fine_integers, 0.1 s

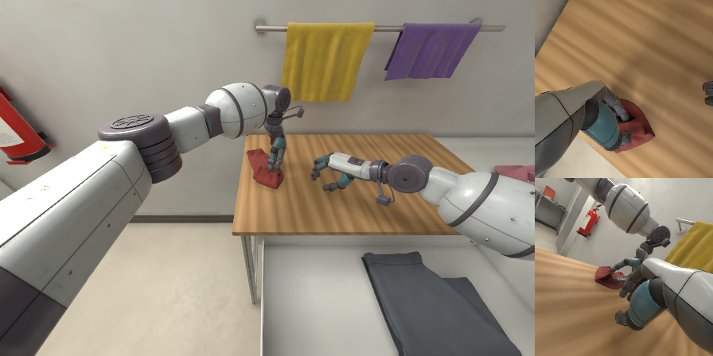R 721 -188 220, 32 35 -88, 59 66 47, 30, tips 21 33 153, 30 83 155, 6 84 154. L 825 -20 199, -68 25 -69, -64 25 73, 22, tips 22 -36 153, 30 -79 154, 6 -80 154. Base. Head 0 42. Camera 236 0 673, 74 0 -67, 0 -100 0
72137,-18789,22014,10318,26958,6734,3030,2130,3264,15327,2956,8297,15479,562,8370,15420,82455,-1996,19881,14343,-20874,-8918,2240,2189,-3646,15304,2978,-7897,15448,567,-7955,15433,0,0,0,1,7340

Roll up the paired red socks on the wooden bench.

72139,-18793,22012,10318,26958,6734,3065,2164,3275,15260,2963,8377,15488,565,8372,15416,82571,-2110,20101,14341,-20874,-8919,2219,2177,-3664,15303,2975,-7941,15433,570,-7966,15423,2,-3,0,-2,7340
